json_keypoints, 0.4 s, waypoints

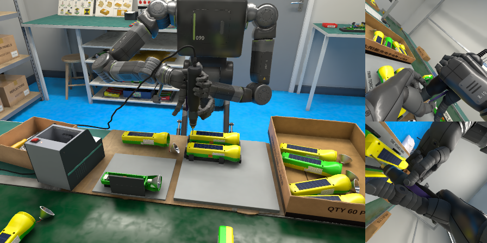R 498 -4 980, 85 53 -7, -53 84 -10, 20, tips 120 -2 28, 20 36 83, 5 31 82, -14 37 82, -27 34 81. L 441 -42 903, 88 -48 -4, -48 -88 0, 26, tips 15 -18 124, 15 -73 126, 6 -43 74, -10 -40 66, -21 -39 59. Camera 1252 2 1322, -86 -9 -50, -10 99 1
{"right": {"points": [396.3, -67.4, 988.7, 508.7, -21.2, 982.5, 487.2, 12.8, 978.4], "thumb": [120.4, -1.6, 27.6], "index": [19.8, 36.2, 83.0], "middle": [5.1, 31.3, 82.0], "ring": [-13.8, 37.1, 81.9], "little": [-27.5, 34.0, 81.4]}, "left": {"points": [335.9, 15.9, 908.2, 429.9, -61.9, 903.0, 451.9, -22.0, 902.8], "thumb": [15.1, -17.6, 124.4], "index": [15.1, -73.1, 125.8], "middle": [6.5, -43.2, 74.4], "ring": [-9.6, -40.1, 65.9], "little": [-21.2, -39.2, 59.5]}}

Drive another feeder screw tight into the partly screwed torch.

{"right": {"points": [393.9, -66.9, 974.1, 505.9, -19.8, 969.2, 485.1, 12.9, 965.2], "thumb": [120.3, -1.9, 28.0], "index": [19.7, 33.9, 76.1], "middle": [5.3, 29.8, 77.0], "ring": [-14.5, 37.7, 76.6], "little": [-27.4, 32.1, 76.9]}, "left": {"points": [337.0, 15.9, 905.2, 436.5, -51.9, 899.8, 447.4, -32.0, 899.7], "thumb": [18.1, -51.0, 114.4], "index": [20.2, -40.3, 113.6], "middle": [6.5, -43.2, 70.1], "ring": [-9.6, -40.0, 61.7], "little": [-20.3, -39.3, 55.3]}}
